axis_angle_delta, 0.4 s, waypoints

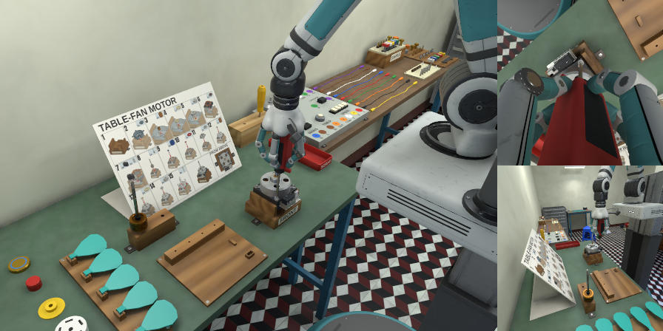R 398 149 221, -1 -1 -100, 100 -2 -1, 41, tips 0 -27 147, 25 -9 146, 17 21 146, -17 26 146, -27 -8 146. Base. Camera -83 823 761, 54 -62 -57, -73 -68 4

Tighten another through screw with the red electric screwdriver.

position: -0.1 0.0 0.0; rotation: 0.03 -0.02 1.00 6.8; gripper: 2.6; thumb: 0.0 3.1 -2.0; index: -3.9 1.4 -3.1; middle: -2.0 -3.3 -2.7; ring: 1.8 -3.4 -2.5; little: 4.0 0.4 -2.7
